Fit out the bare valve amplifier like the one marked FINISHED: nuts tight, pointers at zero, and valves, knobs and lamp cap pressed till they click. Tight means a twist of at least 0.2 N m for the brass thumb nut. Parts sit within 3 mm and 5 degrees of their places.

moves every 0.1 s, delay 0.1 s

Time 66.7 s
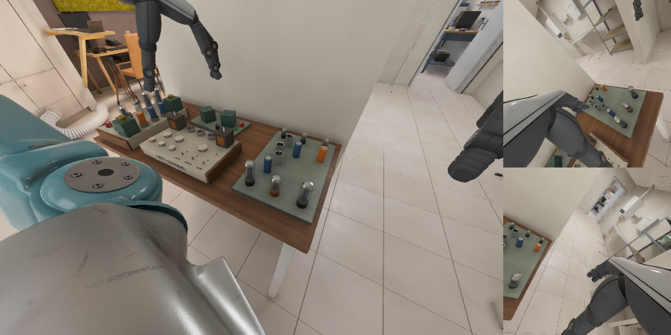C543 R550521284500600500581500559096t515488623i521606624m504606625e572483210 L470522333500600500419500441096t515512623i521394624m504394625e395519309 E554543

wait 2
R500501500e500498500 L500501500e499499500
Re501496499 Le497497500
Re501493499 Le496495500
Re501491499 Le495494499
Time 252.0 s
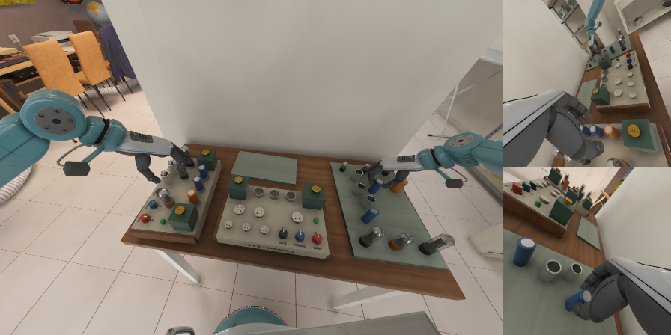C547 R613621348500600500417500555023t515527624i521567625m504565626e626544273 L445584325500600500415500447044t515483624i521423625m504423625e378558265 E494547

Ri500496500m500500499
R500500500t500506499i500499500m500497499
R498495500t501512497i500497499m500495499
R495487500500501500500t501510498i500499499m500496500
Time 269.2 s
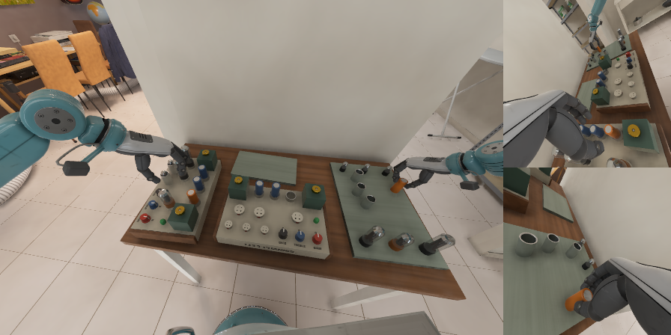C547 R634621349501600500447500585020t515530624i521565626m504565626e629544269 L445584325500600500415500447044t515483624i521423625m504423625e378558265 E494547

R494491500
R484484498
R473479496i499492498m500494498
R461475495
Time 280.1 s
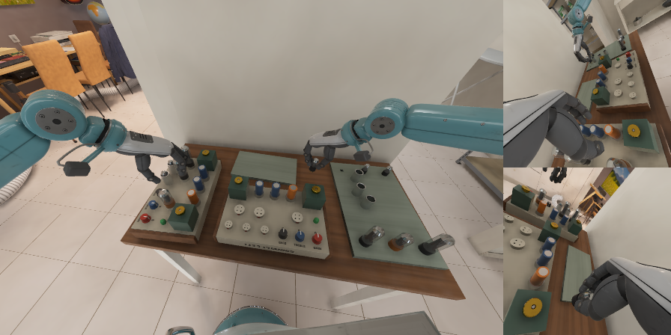C547 R548597348501600500423500564012t515532624i522559625m504559625e618534285 L445584325500600500415500447044t515483624i521423625m504423625e378558265 E494547

R476493486499481500500
R476496486500481500500
R477498486500481500500
R477499486500481500500
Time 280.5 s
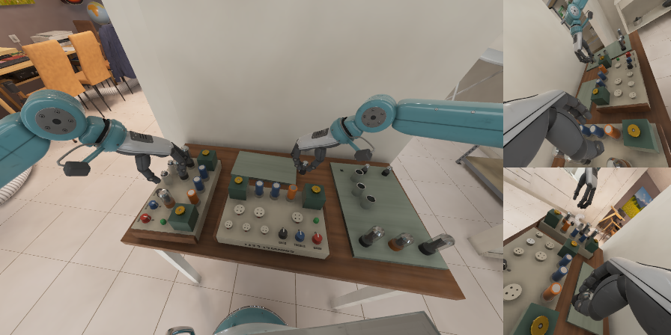C547 R538594342500600500408500540012t515532624i522559625m504559625e615533289 L445584325500600500415500447044t515483624i521423625m504423625e378558265 E494547

R476500486499481500500
R476500486499481500500
R476500487500482501500
R476500487500482501500e485500513
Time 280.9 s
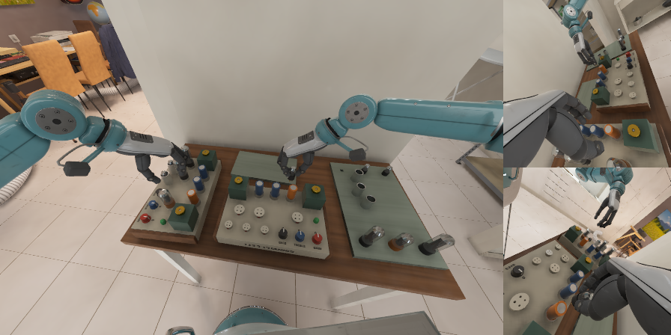C547 R528594336501600500401501513012t515532624i522559625m504559625e610534295 L445584325499600500415500447044t515483624i521423625m504423625e378558265 E494547

R477501486499481500500
R476500486500481500500
R476502486500481500500
R476503486500481500500
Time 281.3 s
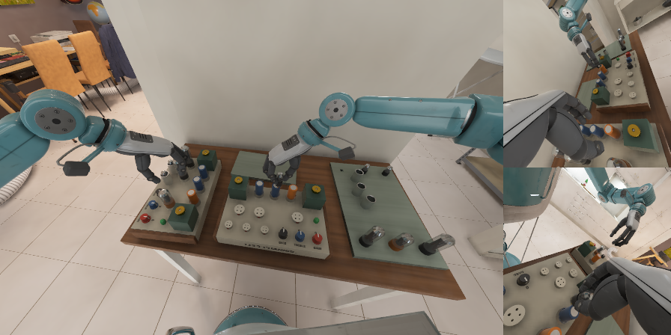C547 R518594330500600500401500486012t515532624i522559625m504559625e603535300 L445584325499600500415500447044t515483624i521423625m504423625e378558265 E494547

R477506486499481500500
R476509486500482500500
R476511487500482501500e474506513
R477511486500481501500i499491497m501494497
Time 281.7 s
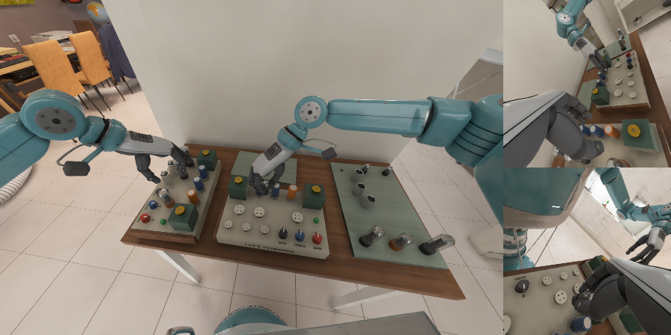C547 R506598324500600500410500456012t515532624i522559625m504559625e590538308 L445584325499600500415500447044t515483624i521423625m504423625e378558265 E494547

R477511486500481500500t501515496i499490497m501493497
R476511486500481500500t502517494i499489496m501493496
R476511486500481500500
R476511486500481500500t502519494
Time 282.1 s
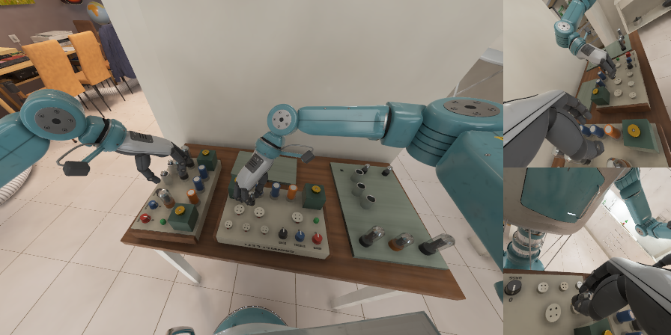C547 R498602318500600499423500436012t515532624i522559625m504559625e581541311 L445584325499600500415500447044t515483624i521423625m504423625e378558265 E494547

R476511486500482500500
R477511487501482500500e466506504
R478511487501482500500e465505503
R479509488500483500500e466506501
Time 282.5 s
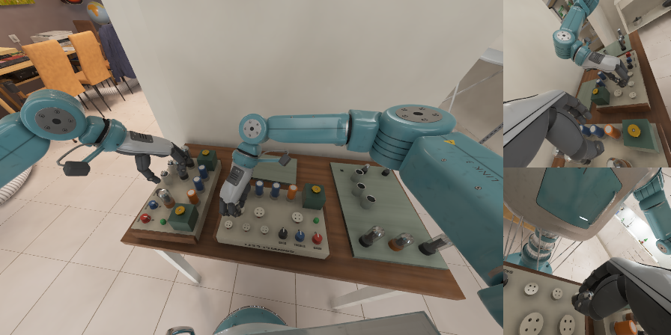C547 R488607313500600500444500417012t515532624i522559625m504560625e566546314 L445584325499600500415500447044t515483624i521423625m504423625e378558265 E494547

R484507490500487500500
R489505494500492500500
R495503497500496500500
hold
